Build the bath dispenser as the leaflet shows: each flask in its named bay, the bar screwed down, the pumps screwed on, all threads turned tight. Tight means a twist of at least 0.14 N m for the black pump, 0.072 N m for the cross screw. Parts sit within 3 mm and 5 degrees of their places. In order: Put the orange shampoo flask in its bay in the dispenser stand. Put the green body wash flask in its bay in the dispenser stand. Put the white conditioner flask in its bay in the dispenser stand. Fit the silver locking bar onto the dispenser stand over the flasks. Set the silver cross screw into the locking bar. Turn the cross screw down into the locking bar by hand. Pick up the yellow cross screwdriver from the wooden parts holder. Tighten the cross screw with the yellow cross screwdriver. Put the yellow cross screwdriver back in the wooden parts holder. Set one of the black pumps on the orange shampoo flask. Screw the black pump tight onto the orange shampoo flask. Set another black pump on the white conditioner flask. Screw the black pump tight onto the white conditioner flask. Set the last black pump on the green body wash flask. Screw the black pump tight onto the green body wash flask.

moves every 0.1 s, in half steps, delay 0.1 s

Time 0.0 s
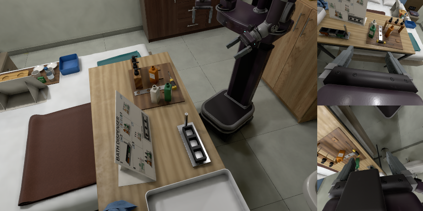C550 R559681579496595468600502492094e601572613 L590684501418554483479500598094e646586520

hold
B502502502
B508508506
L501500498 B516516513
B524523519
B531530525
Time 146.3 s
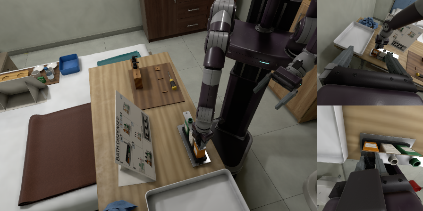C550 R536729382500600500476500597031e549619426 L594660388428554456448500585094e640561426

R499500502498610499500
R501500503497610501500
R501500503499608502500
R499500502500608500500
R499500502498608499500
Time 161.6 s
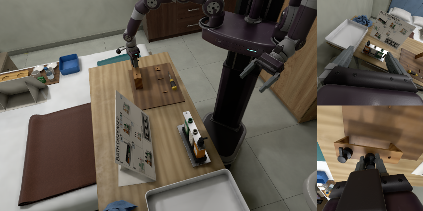C550 R444726541500600500551500414031e488611534 L586659411428554456448500585094e633561449

R503418499
R503440499
R503460499500498500500
R501476489500488500500
R502486476500474500500
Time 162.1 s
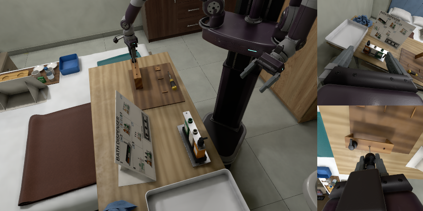C550 R444709540500600500553500415031e490600533 L586659411428554456448500585094e633561449

R502490451497450501500
R501494428497424501500
R502496412496408503500
R506498410496402503500
R511496410496400503500
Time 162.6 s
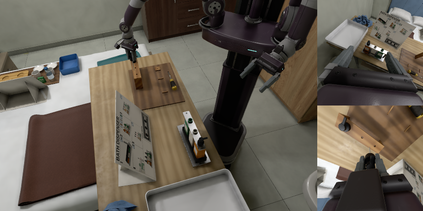C550 R444708523499600498592500462031e491598522 L586660411428554456448500585094e633561449

R515494415496402503500
R519492415495400504500
R521492416495400504500
R523492417497400505500
R525492418497400505500
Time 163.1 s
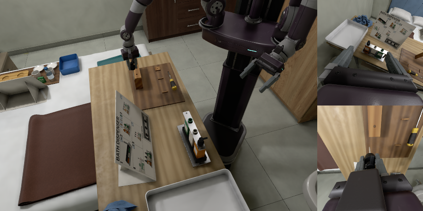C550 R448707500499600495586504552031e493596509 L586660411428554456448500585094e633561449

R527490421497402505500
R530488421497400505500
R530488421497400505500
R532492422497400505500
R534494421496398507500
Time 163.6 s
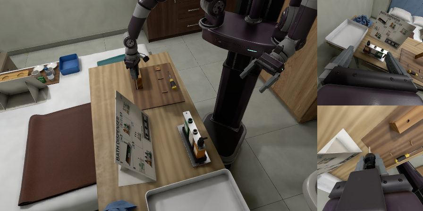C550 R455705478500600492510508599031e498594497 L586660411428554456448500585094e633561449

R536494422496400507500
R536496417496400507500
R534498414495402509500
R538498414495400509500
R545494418497400510500
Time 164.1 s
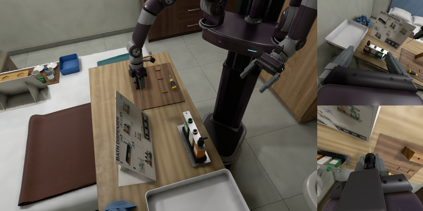C550 R464705456501599489426508567031e504596485 L586660411428554456448500585094e633561449

R552492421497398510500
R557492422495400509500
R563492423495400509500
R565492426495402509500
R571490429494400511500
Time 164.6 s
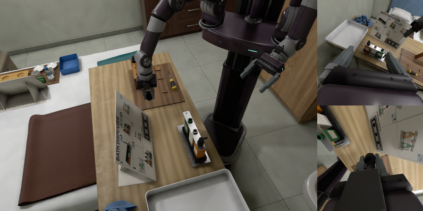C550 R478703434503599488402500480031e513596473 L586660411428554456448500585094e633561449

R576490432494398511500
R581490435495400509500
R585492437493400508500
R588488443492402507500
R594484449490402506500
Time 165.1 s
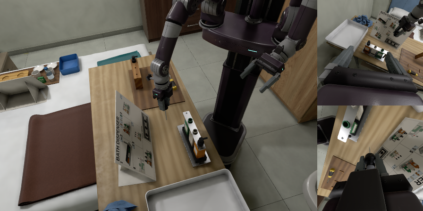C550 R502701414506599487467489406031e525596464 L586660411428554456448500585094e633561449

R598484454490400506500
R596486457491402509500
R589490467491412509500
R577494476492426507500
R549502486494450503500
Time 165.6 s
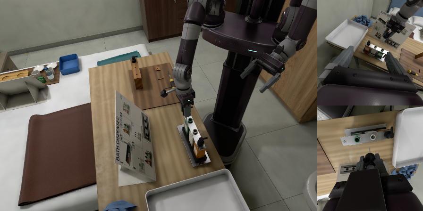C550 R524698404510599486543483411031e538594459 L587660411428554456448500585094e633561449

R521510495497476501500
R506510501
hold
hold
hold
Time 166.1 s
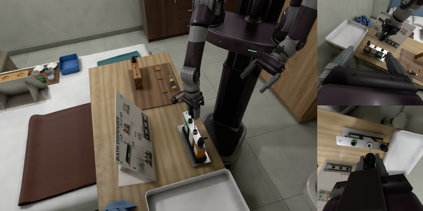C550 R529700402511598486558482420031e540595458 L586660411428554456448500585094e633561449

hold
hold
R500498504
hold
hold
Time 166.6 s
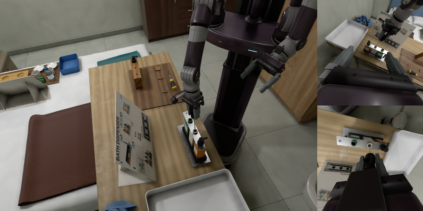C550 R529700403511598486557482420031e539595458 L586660411428554456448500585094e633561449

hold
R501506503
R501516503
R503534499497504501500
R505552496
R506566494
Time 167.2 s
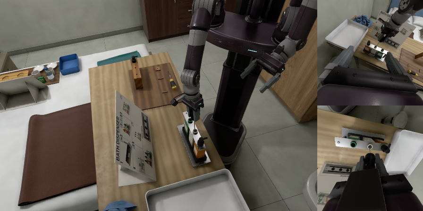C550 R529707402511598485556482419031e539601456 L587660411428554456448500585094e633561449

R508572493500502500500
R508568493
R508554493
R506536497
R503520499
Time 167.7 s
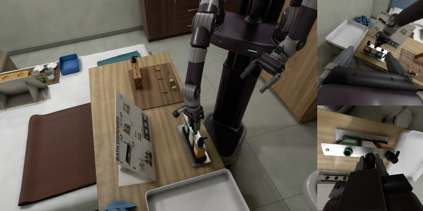C550 R531724400511598485555482419031e539615452 L587660410428554456448500585094e633561449

hold
hold
hold
R502502501
R501506498
R500504500
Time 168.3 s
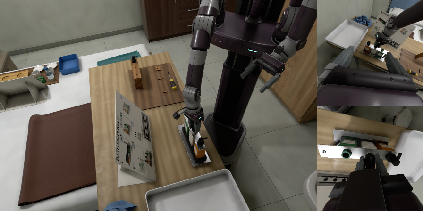C550 R531725399511598485555482419031e540617452 L587660411428554456448500585094e633561449

R502502501
hold
R503500499
hold
R502500501
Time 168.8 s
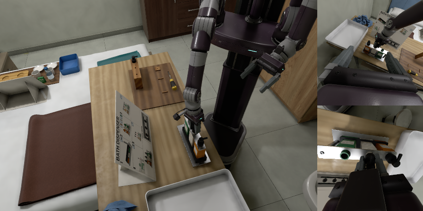C550 R532726399511598485555482419031e540618452 L587660411428554456448500585094e633561449

R502500501503500504500
R502500501506500506500
R502500501508500507500
R502502501510498508500
R501502503511498508500
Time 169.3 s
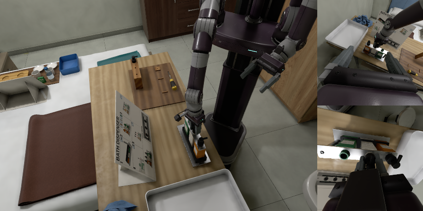C550 R532727399507599490556488418031e542619450 L587660411428554456448500585094e633561449

R499500502511500508500
R499502502510500508500
R499502502506500506500
R500502504
R500504504502500501500
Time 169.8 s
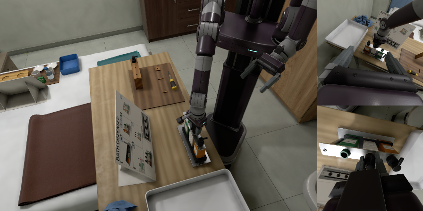C550 R532727399500600498557498418031e544622449 L587660411428554456448500585094e633561449

hold
hold
hold
R502504505500532500500
R502504505500564500500
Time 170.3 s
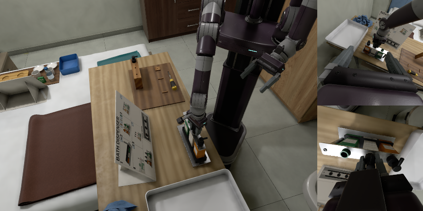C550 R532727399500600499550499413031e544622448 L587660411428554456448500585094e633561449

R502504505501588498500
R502504505501602498500
R500504504501608498500
R502504505499608497500
R502504505499608497500
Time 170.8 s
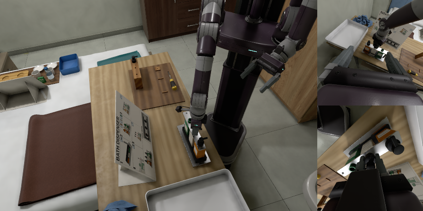C550 R532727399500600499454499411031e544622448 L587660411428554456448500585094e633561449

R503502504499610497500
R503502504499610497500
R503502504499610497500
R503502504500608496500
R503502504500610496500
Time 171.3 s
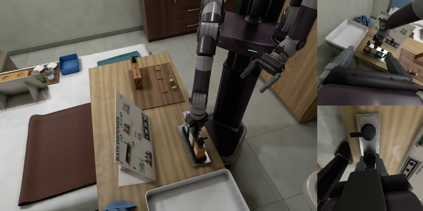C550 R532728399500600499400500491031e544622448 L587660411428554456448500585094e633561449

R503502504499610497500
R503502504499608497500
R503502504500610496500
R503502504500608496500
R502502501499608497500
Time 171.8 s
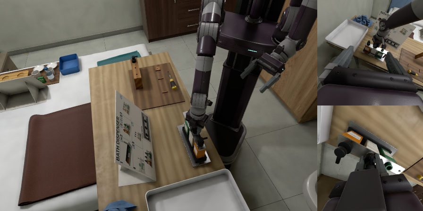C550 R532728399500600499431500572031e544622448 L587660411428554456448500585094e633561449

R502502501499610497500
R502502501496610498500
R502502501496608498500
R502500501496608498500
R500500500499610497500
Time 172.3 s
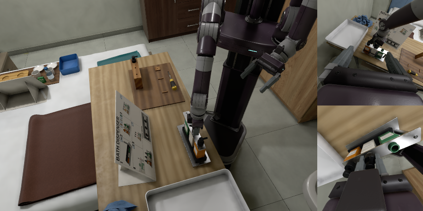C550 R532728399500600499534501594031e544622448 L587660411428554456448500585094e633561449

R500500500499608497500
R501500503498608499500
R501500503498608499500
R499500502498604499500
R499500502498594499500
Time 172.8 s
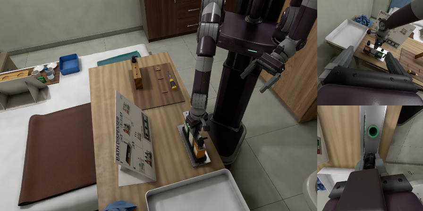C550 R532728399500600499594500533031e544622448 L587660411428554456448500585094e633561449

R501500503498578499500
R501500503500546500500
hold
hold
hold
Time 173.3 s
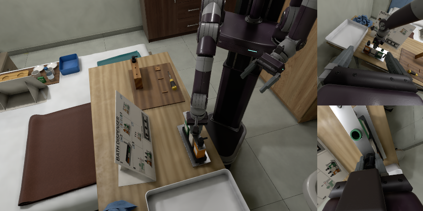C550 R532728399500600499600500496031e544622448 L587660411428554456448500585094e633561449

R501500503501500498540
R501500503501500498540
R501500503500500500539
hold
hold
hold
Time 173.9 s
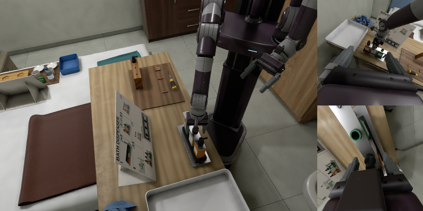C550 R532728399500600499600500496072e544622448 L587660411428554456448500585094e633561449

R501498503500484500500
R499498502500454500500
R499498502500424500500
R501498503499404502500
R501498503499396502500
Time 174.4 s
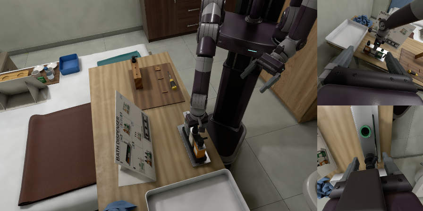C550 R532728399500600499584501554072e544622448 L587660411428554456448500585094e633561449

R501498503500392500500
R501498503500390500500
R500498504499392502500
R498498504499392502500
R499498502500392500500
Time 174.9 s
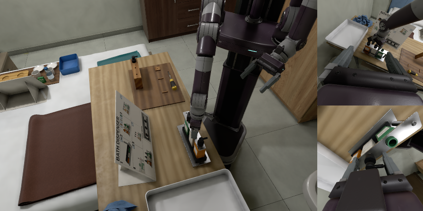C550 R532728399501600498500502600072e544622448 L587660411428554456448500585094e633561449

R501498503500392500500
R501498503499390502500
R501498503499392502500
R501498503501392503500
R499498502501392503500
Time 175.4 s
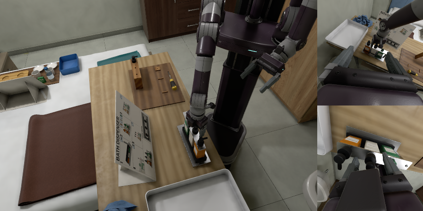C550 R532728399501600499415501553072e544622448 L587660411428554456448500585094e633561449

R499498502499390502500
R501498503500392500500
R501498503502392501500
R501498503499392502500
R501498503499392502500
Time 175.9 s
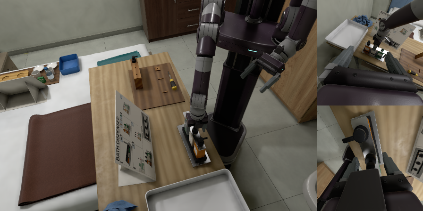C550 R532728399501600499410500456072e544622448 L587660411428554456448500585094e633561449

R498498504499392502500
R499498502499392502500
R501498503499392502500
R501498503499392502500
R501498503499392502500
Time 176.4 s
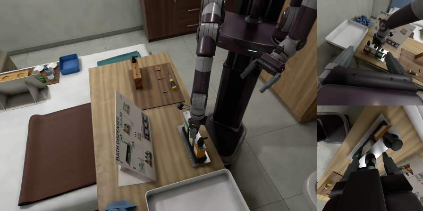C550 R532728399501600499479499402072e544622448 L587660411428554456448500585094e633561449

R499498502501392503500
R499498502501392503500
R501498503500392500500
R501498503500398500500
R499498502499412502500
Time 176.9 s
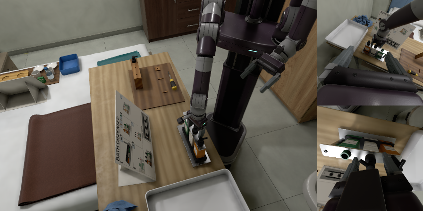C550 R532728399500600499571499429072e544622448 L587660411428554456448500585094e633561449

R499498502499438502500
R501498503500470500500
hold
hold
R501498503498502499460
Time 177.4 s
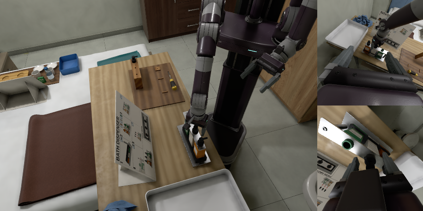C550 R532728399500600499588500452072e544622448 L587660411428554456448500585094e633561449

R501498503498502499460
R499498502500500500460
R499498502500500500468
hold
hold
